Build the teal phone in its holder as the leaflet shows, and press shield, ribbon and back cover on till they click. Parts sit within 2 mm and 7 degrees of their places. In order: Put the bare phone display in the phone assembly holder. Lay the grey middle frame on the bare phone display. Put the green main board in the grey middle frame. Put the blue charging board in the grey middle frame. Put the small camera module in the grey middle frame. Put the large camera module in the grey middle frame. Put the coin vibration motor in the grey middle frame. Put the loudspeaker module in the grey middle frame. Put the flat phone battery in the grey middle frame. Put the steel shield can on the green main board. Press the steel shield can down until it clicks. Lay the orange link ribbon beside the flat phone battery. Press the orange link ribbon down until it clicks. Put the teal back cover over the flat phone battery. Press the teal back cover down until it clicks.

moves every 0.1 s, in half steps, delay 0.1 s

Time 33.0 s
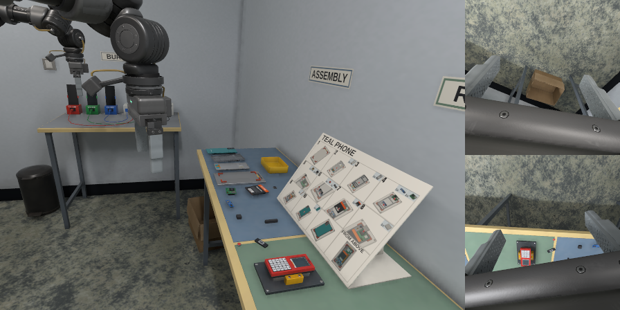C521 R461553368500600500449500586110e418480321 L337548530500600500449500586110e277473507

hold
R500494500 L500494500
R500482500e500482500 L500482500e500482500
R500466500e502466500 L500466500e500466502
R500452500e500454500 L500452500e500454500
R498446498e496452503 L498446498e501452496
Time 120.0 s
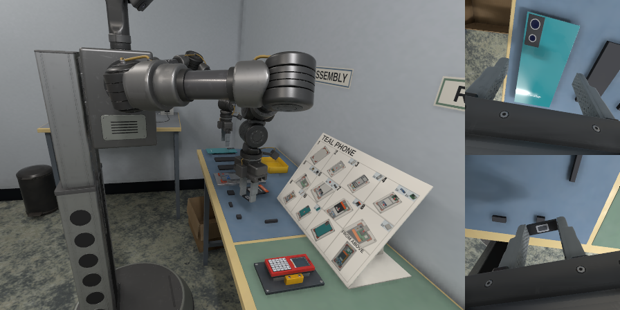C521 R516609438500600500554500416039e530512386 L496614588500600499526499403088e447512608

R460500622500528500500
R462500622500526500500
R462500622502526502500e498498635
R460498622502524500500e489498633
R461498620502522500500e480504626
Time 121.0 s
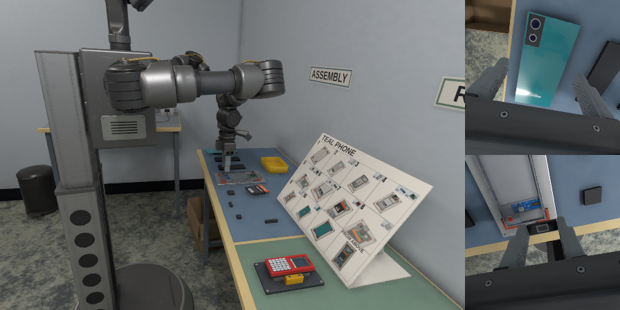C521 R498614495500600499523499403039e525519448 L495614589500600499526499403088e447512608

R496548513
R500528500
hold
R500500500
hold
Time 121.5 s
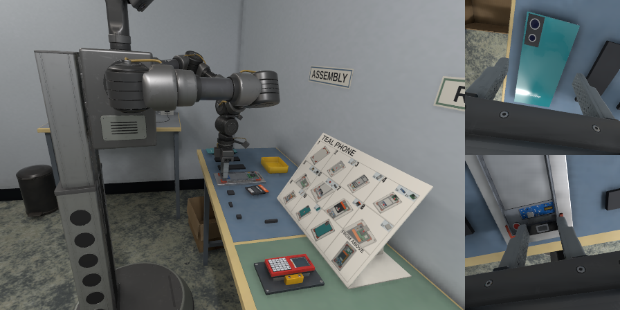C521 R497620497500600500523500403039e524524450 L495614588500600499526499403088e447512608

hold
R502510500
R502516500
R500514500
hold
hold
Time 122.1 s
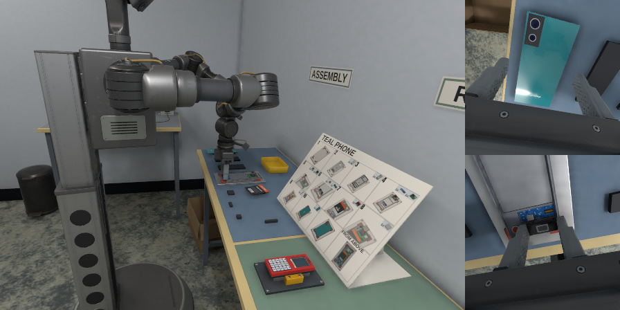C521 R498622497500600500523500403039e524526451 L495614588500600499526499403088e447512608

R500500500500500500506
hold
hold
hold
hold
R500492498
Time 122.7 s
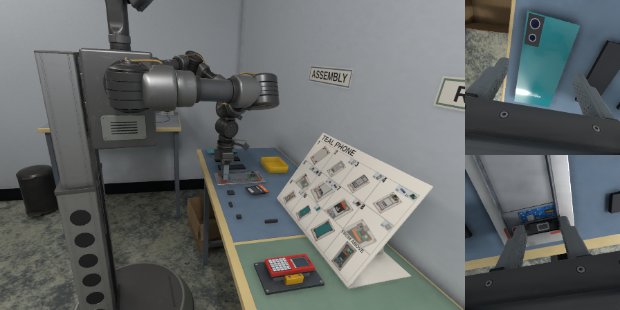C521 R498622497500600500523500403045e524526450 L495614588500600499526499403088e447512608

R500484498
R500484500
hold
hold
hold
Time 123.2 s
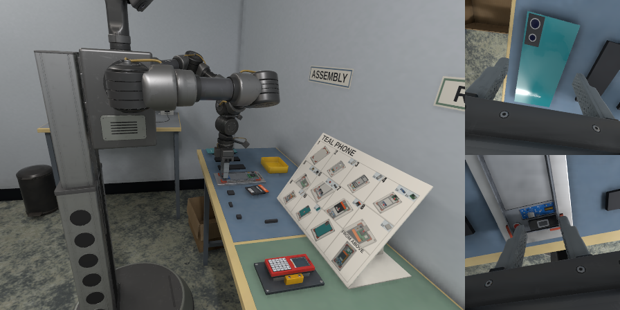C521 R497620497500600500523500403045e524524450 L495614588500600499526499403088e447512608

R500502500500500500460
R502506500500500500460
R502506500500500500460
R502506500
R502506500500500500470
R502506500
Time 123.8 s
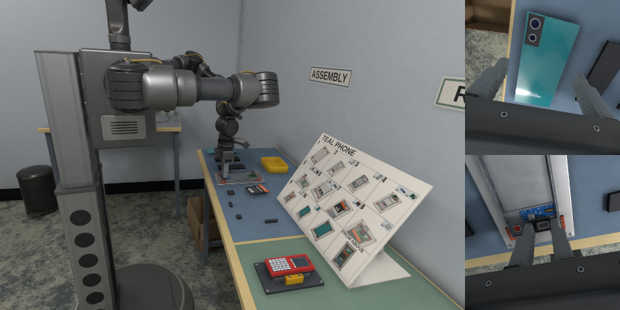C521 R498621497500600500523500403008e524525450 L495614588500600499526499403088e447512608

R500506500
R500508500
hold
hold
R500502500
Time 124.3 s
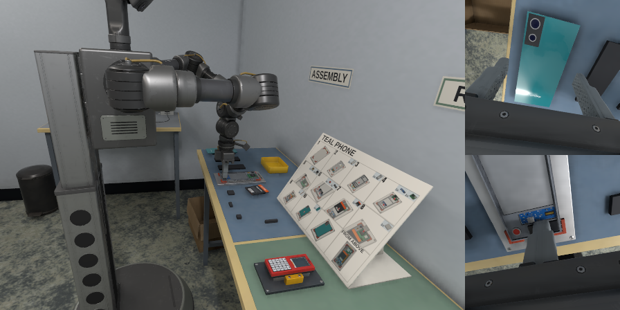C521 R498623497500600500523500403000e524526450 L495614588500600499526499403088e447512608

hold
hold
R500490500
R500480500e500478500
R500482500
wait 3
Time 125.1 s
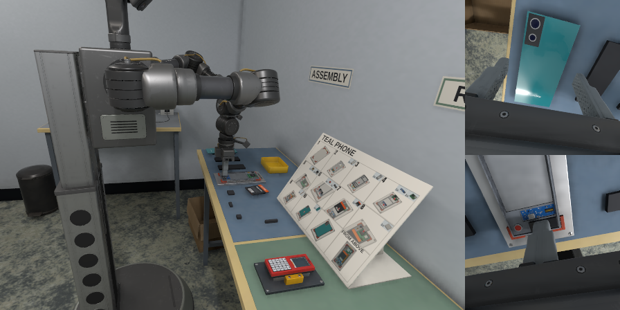C521 R498620497500600500523500403000e524523450 L495614588500600499526499403088e447512608

R515482490500504500540
R530466480500512500540
R546468468500536500540
R557482460500560500540
R557492460500572500540
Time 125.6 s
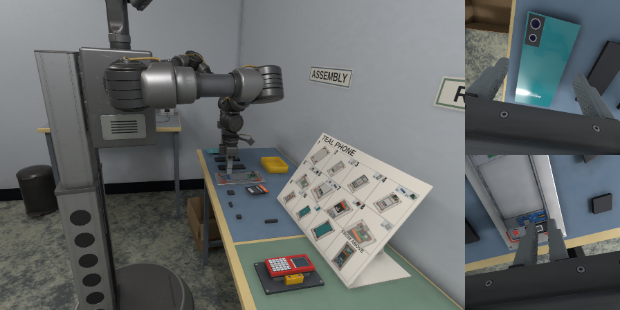C521 R505615493500600500507500400029e528520441 L495614588500600499526499403088e447512608

R554498465500576500540
R546498470500576500538
R546498470500574500500e509486462
R548496467500576500500e506478467
R552496465500574498500e507486463
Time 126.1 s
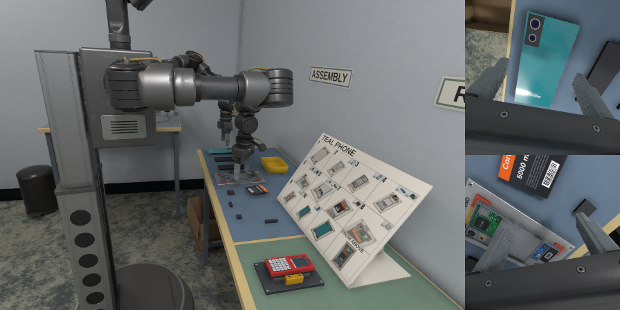C521 R518614484500600500443500418089e531518430 L495614588500600499526499403088e447512608

R556500462500572500500
R559504460500564500500
R550514465500540500500
R537520475
R519516487
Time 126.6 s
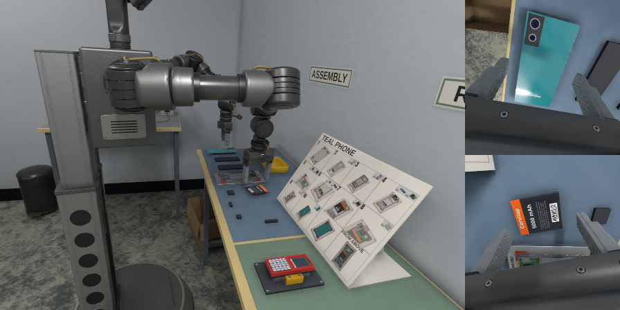C521 R532615475500600500410500456089e533521420 L496614588500600499526499403088e447512608

hold
hold
hold
R500520498500502500500
R500538498500504500500
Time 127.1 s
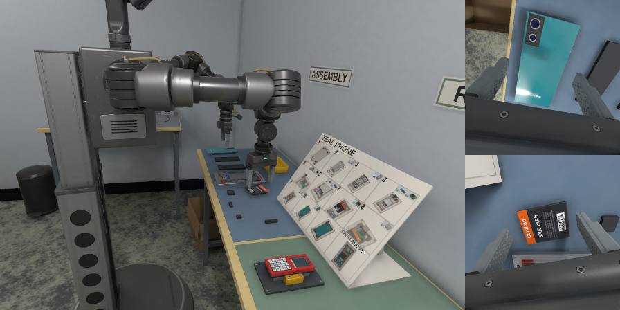C521 R533617474500600500410500456089e533522419 L495614588500600499526499403088e447512608

R499542496
R500530498
R500518498
hold
hold
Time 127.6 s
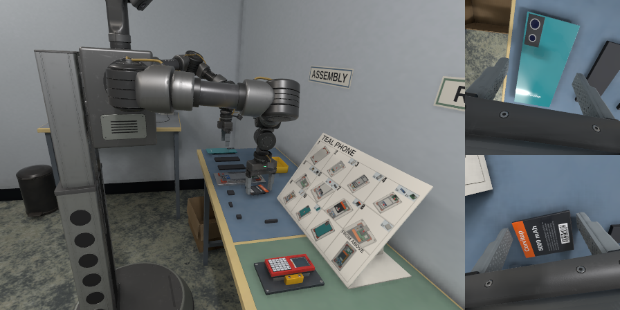C521 R533625474500600500410500457089e533527420 L495614588500600499526499403088e447512608

hold
R500500500500500500483
hold
hold
hold
hold
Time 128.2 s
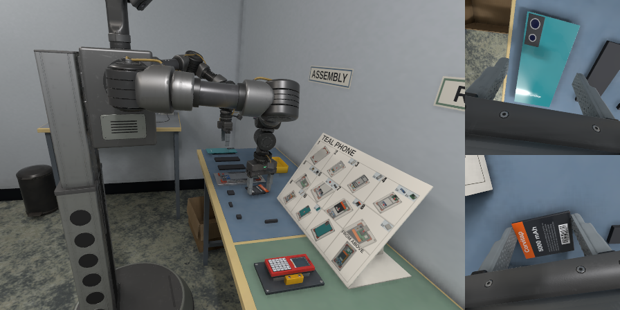C521 R533625474500600500410500457075e533527420 L495614588500600499526499403088e447512608

hold
R500500500500500500495
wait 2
R498478502
R493458509500502500500
R476450531500508500500e497462527
R457456556500514500500
R442472580500520500500e485476583 Le498500500
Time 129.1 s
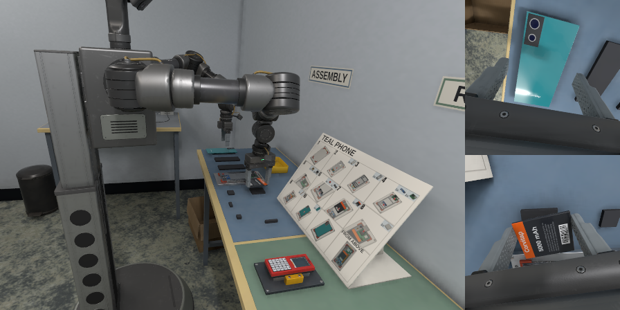C521 R529616480500600500408500462075e532521425 L496614588500600499526499403088e447512608

R435490589498524500500e478486596
R437502587500522500500e472498594
R447510574500516500500
R464524547
R479530525
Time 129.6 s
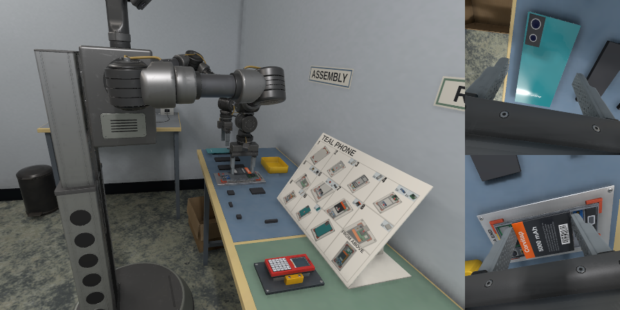C521 R515617499500600499403500477075e526522446 L495614588500600499526499403088e447511608

R491522511
hold
hold
hold
R502506498502500500500
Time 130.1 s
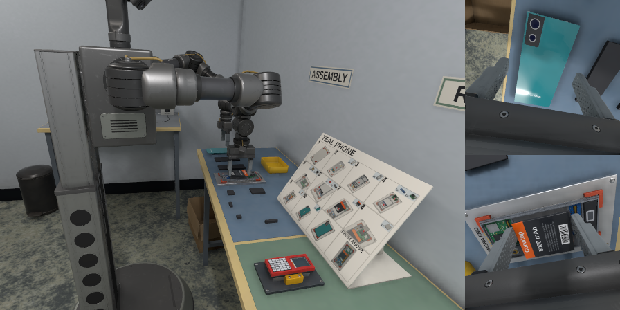C521 R514620500500600500403500477075e526524447 L495614588500600499526499403088e447511608

R504512497
R504514497
R502512500
R500508500
hold
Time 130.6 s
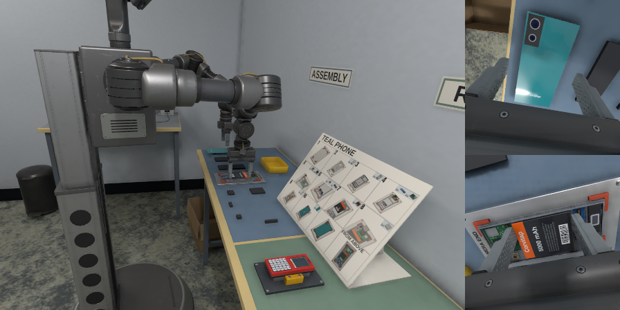C521 R514623500500600500403500477075e526526447 L495614588500600499526499403088e447511608

R498504500502500500500
hold
hold
R498500500
R498498500
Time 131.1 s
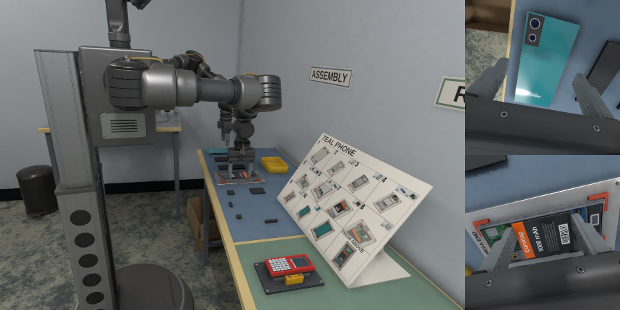C521 R514623500500600501403500477075e526527447 L495614588500600499526499403088e447511608

R500500500
R500502500
R500504498
hold
hold
R500500500500500500510
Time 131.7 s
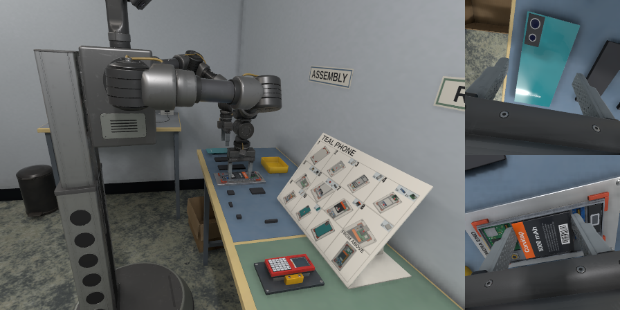C521 R514623500500600501403500477075e526527446 L495614588500600499526499403088e447511608

R500500500500500500506
hold
hold
R500494500
R500482500
R500478500
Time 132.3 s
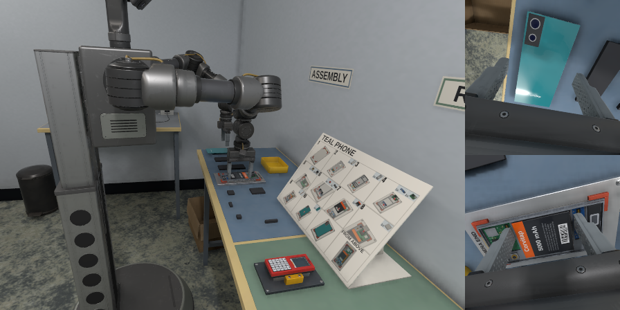C521 R514622500500600501403500477081e526526446 L495614588500600499526499403088e447511608

hold
R500496500
hold
hold
R498500502500500500460
R499502504500500500460
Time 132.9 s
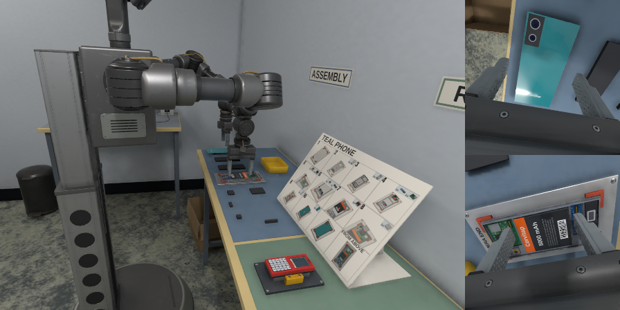C521 R514620500500600501403500477081e526525446 L495614588500600499526499403088e447511608

R497504508500500500460
R497504510498500500460
R497504510498500500460
R497504510500500500460
R499504508
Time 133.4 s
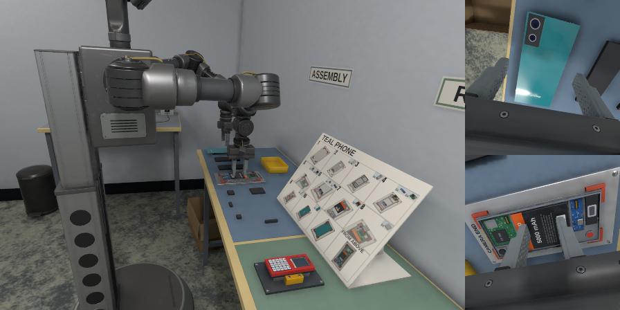C521 R514621503500600500403500477023e525526449 L495614588500600499526499403088e447511608

R499504508
R499502506
R497502504
R498506502
R500508500
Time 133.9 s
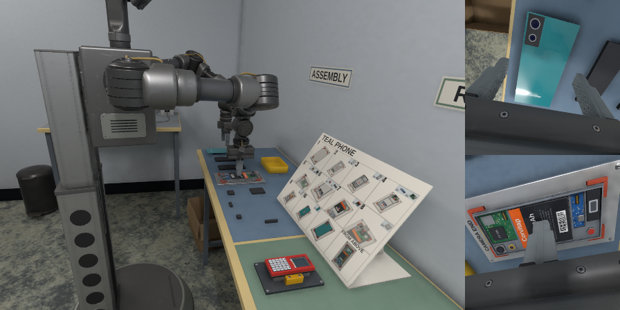C521 R513622504500600500403500477000e524527450 L495614588500600499526499403088e447511608

R500506500
hold
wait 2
R500490500
R500480500
R500482500
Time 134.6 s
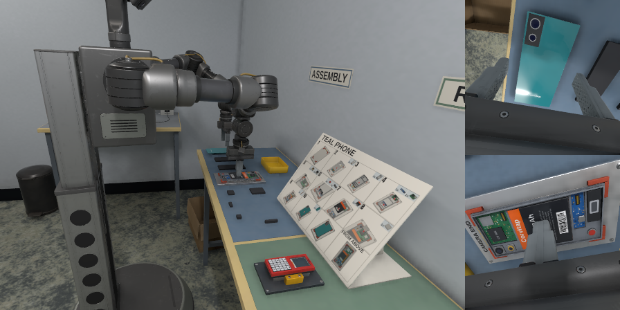C521 R513622504500600500403500477000e524526450 L495614588500600499526499403088e447511608

hold
R500498498
hold
hold
R501470494498498498538e502470498 Le500502500
R506442481
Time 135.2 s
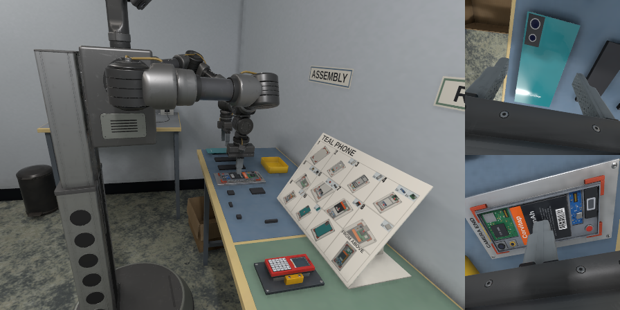C521 R513620504500600500403500477000e524523450 L495614588500600499526499403088e447511608

R517440445500500500500e523442443
R530458405e529442413
R538478378500496502500e532454389
R541490369500488500500
R541500366500482500500
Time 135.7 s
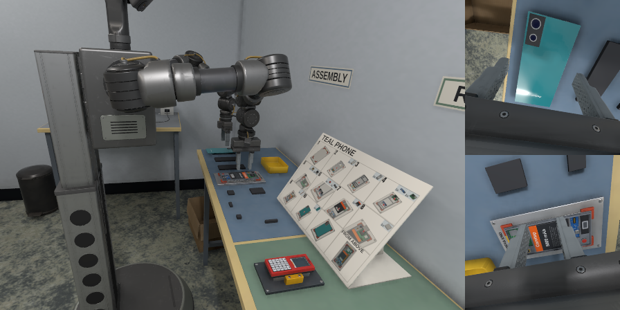C521 R520608484500600500403500474038e531511428 L496614588500600499526499403088e447512608

R539500370500478500500
R539500370498476500500
R541500369498472500500
R541500368498470500500
R539500368500468500500
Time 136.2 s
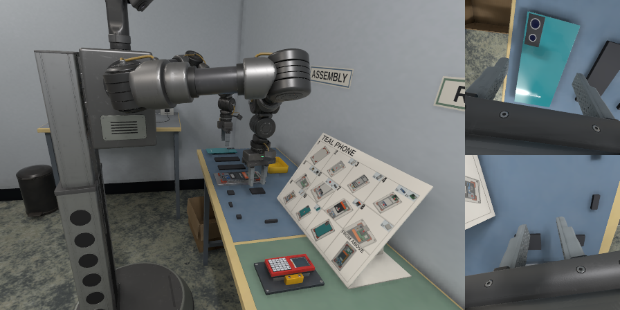C521 R530608450500600500411500454038e531510394 L495614588500600499526499403088e447512608

R541500368500466500500
R541500368500464500500
R541500368498464500500e456498393
R541500369498464500500e453494405
R542498371498462500500e450498410
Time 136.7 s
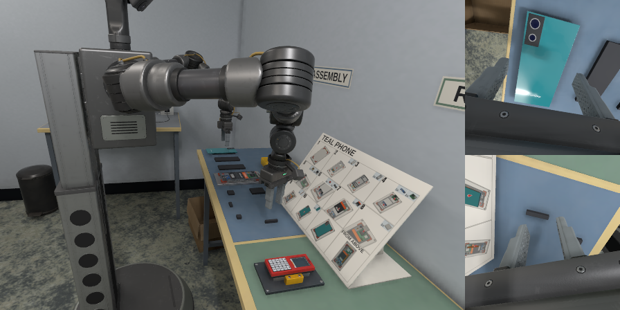C521 R540609416500600500429500430038e521510364 L495614588500600499526499403088e447512608

R541500369500462500500e446512412
R539500370500464500500
R541500368500466498500
R541500369498466498500
R541500369498466498500
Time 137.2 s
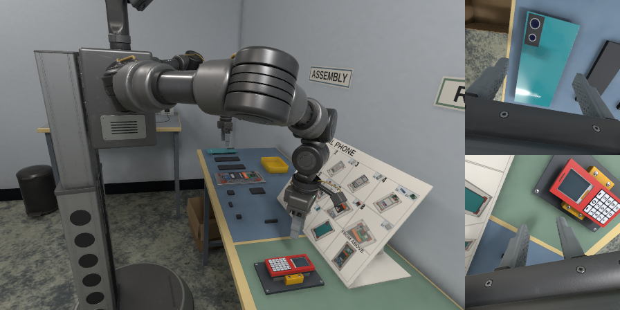C521 R551609383500600501454501411038e508513345 L495614588500600499526499403088e447512608

R540498372498470500500
R541498369498472500500
R543498369500474498500e493516491
R541500369500478498500e507520505
R540502372498486500500
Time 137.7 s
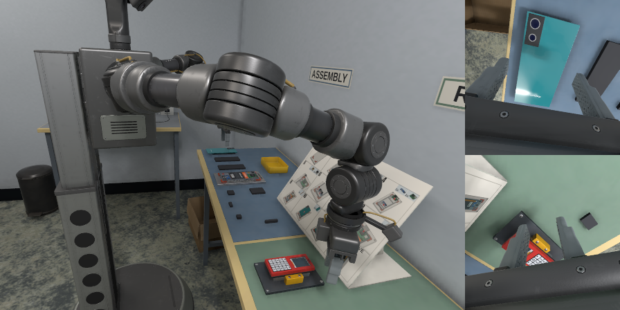C521 R561608349500600501478501403038e505517342 L495614588500600499526499403088e447512608

R541504380498492500500
R537520396
R530538419498498498500
R520548453
R510548481498498498500
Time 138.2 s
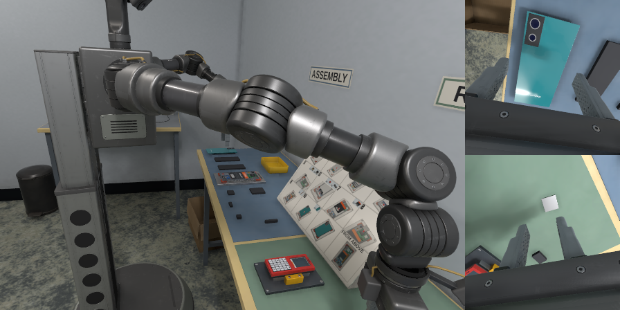C521 R569613322500600501483501402038e517529356 L496614588500600499526499403088e447512608

R504532497
hold
R502502502
hold
hold
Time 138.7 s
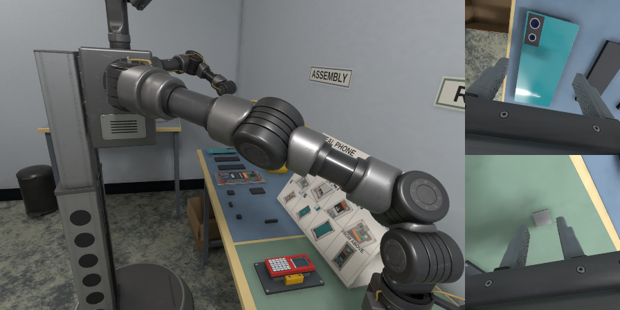C521 R570619321500600500483500401038e518533358 L495614588500600499526499403088e447512608

R498520500500494500500
R496538501500488500500
R498544502
R500534502500496500500
R500520502
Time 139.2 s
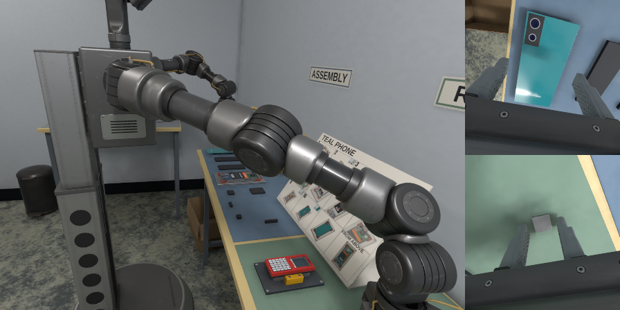C521 R570626321500600500489500401038e518538359 L495614588500600499526499403088e447512608

R500506500
hold
hold
hold
R500500500500500500484
hold
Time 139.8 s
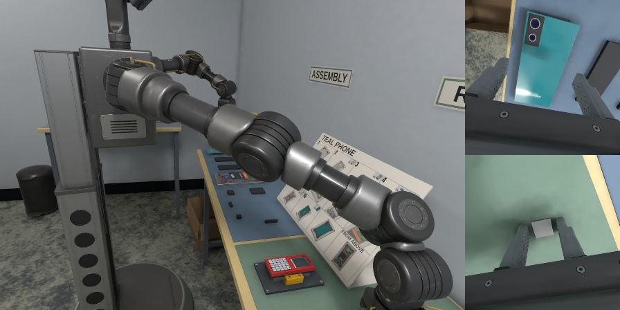C521 R569627321500600500489500401038e517539359 L495614588500600499526499403088e447512608

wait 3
R500500500500500500497
R500500500500500500497
R500500500500500500497
hold
R500494500
R500472500
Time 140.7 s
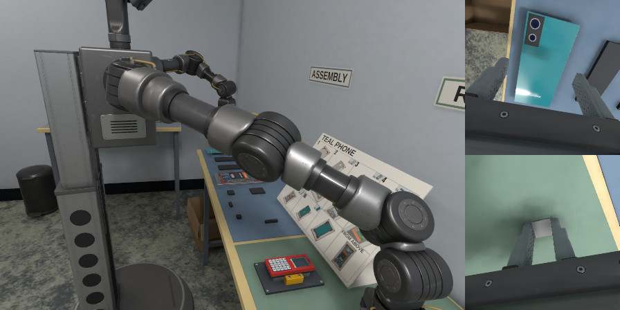C521 R570627321500600500489500401025e518539359 L495614588500600499526499403088e447512608

R499446504
R495420521e485426466
R488412544e471418445
R480434577
R475464604500498500500
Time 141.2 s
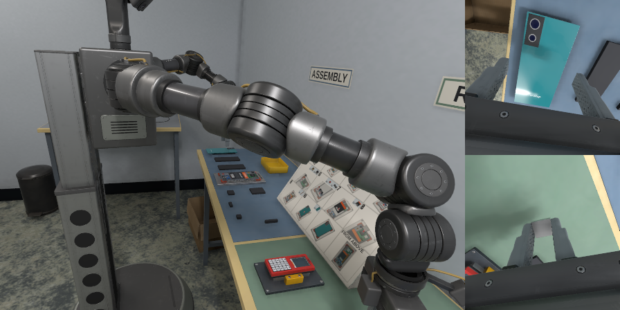C521 R568610330500600500489500401025e511522348 L495614588500600499526499403088e447512608

R474488620500496500500
R473496629500494502500
R471500633502494502500
R471502635502494502500
R469502633502492502500e519492522
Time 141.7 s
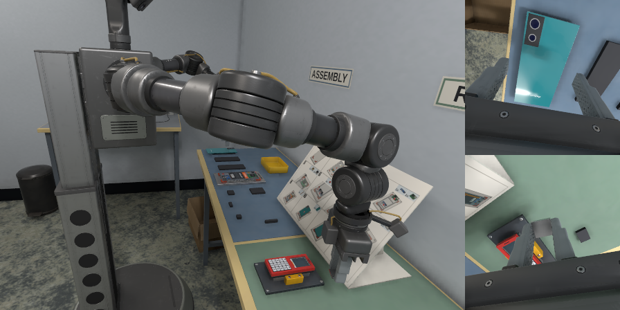C521 R561608362501600499494500400025e507520343 L496614588500600499526499403088e447512608

R469502635502492502500
R469500633500492500500
R469502633500490500500
R471502633502490502500e544492559
R471502633502490502500e547488568
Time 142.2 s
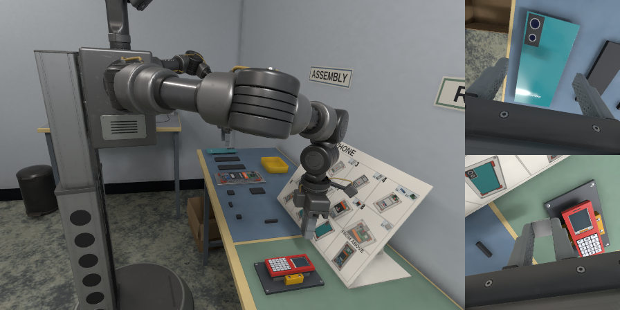C521 R554609396501600500502500400025e516518354 L495614588500600499526499403088e447512608

R471500631500490502500e548492576
R469498633500490500500e550482592
R471500631500490500500e547480597
R471500633502490500500e542486601
R471502631500490502500e536500608
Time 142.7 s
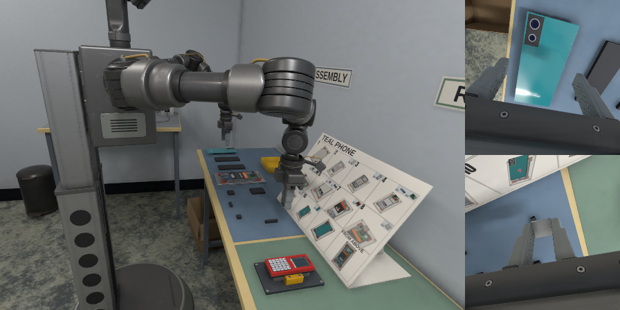C521 R546609429501600500511500401025e528515377 L495614588500600499526499403088e447512608

R471498633500490500500e531500611
R471498631502490500500e523500614
R471500629502492500500
R471500631500492500500
R471500631500492500500
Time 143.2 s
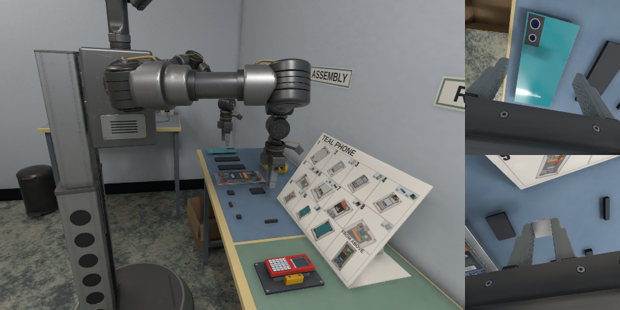C521 R539609463500600500519500402025e533515408 L495614588500600499526499403088e447512608

R471498631500494500500e490492626
R471498631502494500500e479482630
R473500631e471490629
R472504627500498500500
R476522606
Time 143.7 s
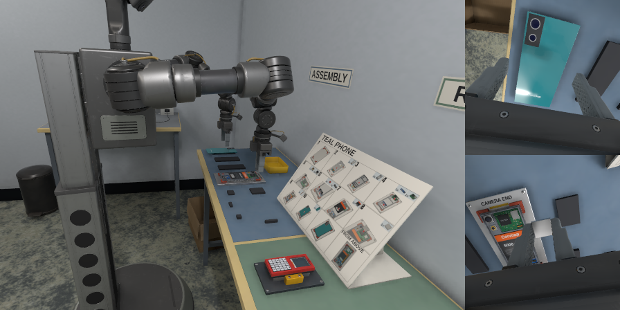C521 R532609497500600500523500403025e528515441 L495614588501600499526499403088e447512608

R482544577
R492554545
R498550518
R500532502
hold
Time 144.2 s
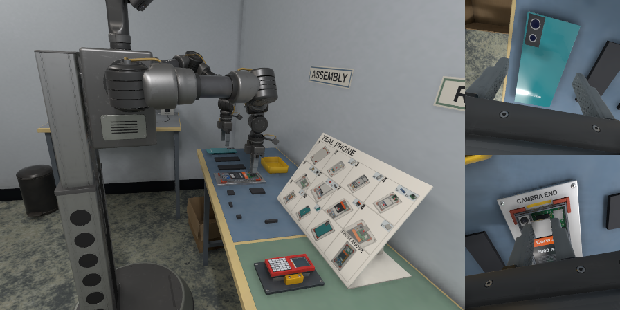C521 R529620508500600500523500403025e522524454 L496614588500600499526499403088e447512608

hold
hold
hold
R502510498
R502518498
R500514498
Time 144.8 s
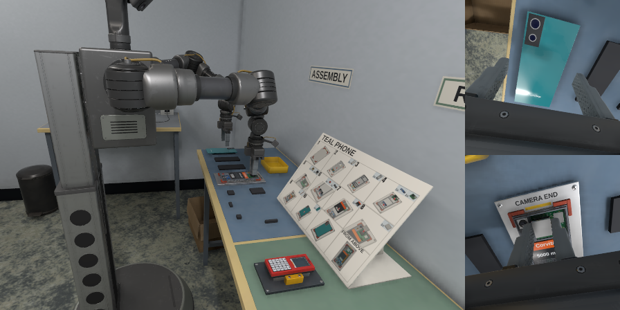C521 R529622508500600500523500403025e523525454 L495614588500600499526499403088e447512608

hold
hold
hold
hold
hold
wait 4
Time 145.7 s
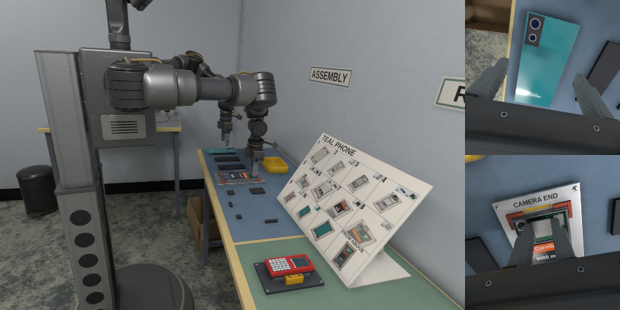C521 R529622508500600500523500403025e523525454 L495614588500600499526499403088e447512608

R500500500500500500505
hold
hold
hold
hold
R500494500
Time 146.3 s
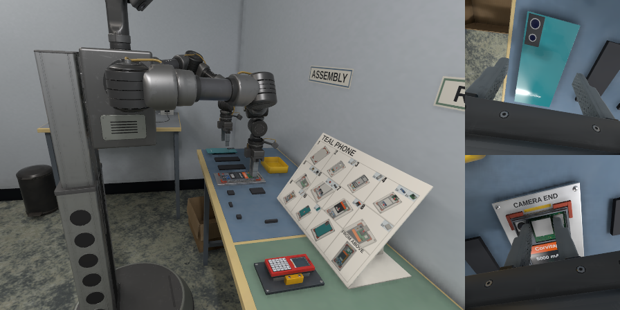C521 R529622508500600500523500403030e523525454 L495614588500600499526499403088e447512608

R500484500
R500484498
hold
R500498500
hold
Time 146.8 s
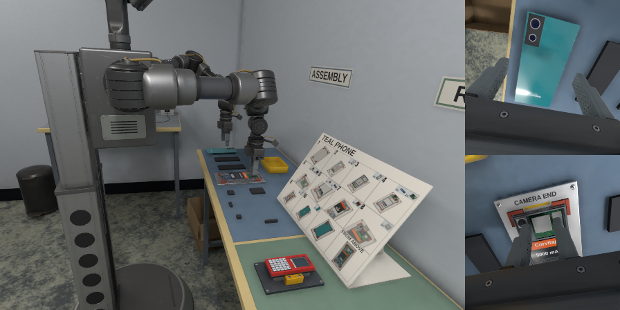C521 R529620508500600500523500403030e523524453 L495614588500600499526499403088e447512608

hold
R500502500500500500470
R498504500
R498506500
R500506500
R500506498
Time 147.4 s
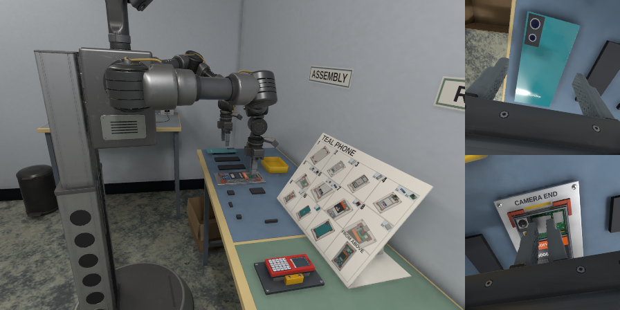C521 R529621508500600500523500403000e523525454 L495614588500600499526499403088e447512608

R498504498
R498504498
R500506500
R500506500
R500504500
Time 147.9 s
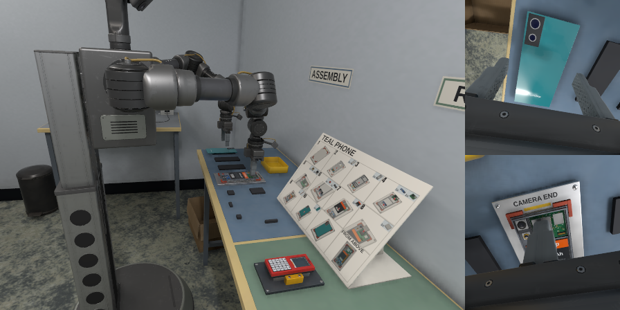C521 R529622508500600500523500403000e523525454 L495614588500600499526499403088e447512608

R500504500
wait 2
R500508500
R500514498
R500520498
R500524498
R500526500
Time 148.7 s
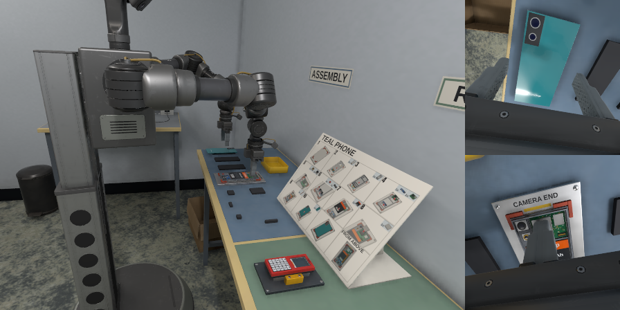C521 R529623508501600500523500403000e522526454 L495614588501600499526499403088e447512608

R500530500
hold
hold
R500504500 L504502501500500502500
R500482500 L504502501
